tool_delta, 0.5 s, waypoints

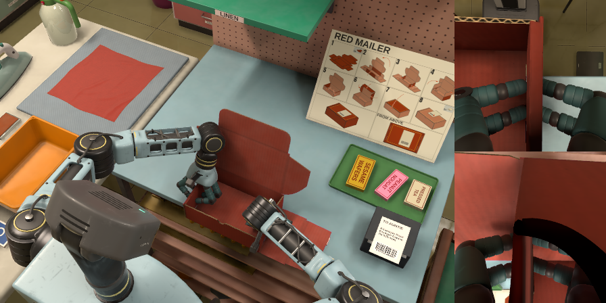R 84 1187 646, 17 92 36, -91 0 43, 0, tips 19 -6 107, 19 7 107, -19 6 106, -19 -7 107. L -128 1178 724, -24 91 -34, -88 -5 48, 6, tips 19 12 108, 19 -10 106, -19 -10 107, -19 11 107. Base. Camera 2011, -3 79 61, 100 3 0

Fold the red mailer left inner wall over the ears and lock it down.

R507502508500499500501t500510492i500485487m500487489r500514488 L499500503500502500496t500498499i500501500m500504498r500496497 B500500500
